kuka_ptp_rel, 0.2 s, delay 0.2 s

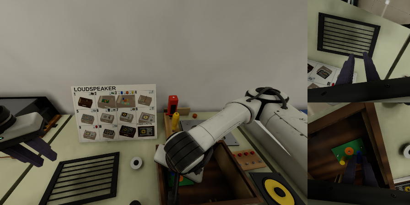R joints 81 31 -96 140 -109 98 -34, 281 -122 843, 16 -11 -98, 60 80 1, 14. L joints 114 70 -104 124 -79 93 -108, 359 299 952, 0 0 -100, -33 95 0, 24. Torso joints 325. Base. Camera 154 -17 1305, 76 -15 -63, -19 -98 0

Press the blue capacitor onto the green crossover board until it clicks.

R: PTP_REL {A1 -0.74, A2 -0.60, A3 -1.16, A4 -0.51, A5 -1.35, A6 -0.07, A7 -0.19}
R: GRIP(0.1)
L: PTP_REL {A1 -0.01, A2 0.03, A3 -0.01, A4 -0.02, A5 -0.01, A6 -0.01, A7 -0.05}
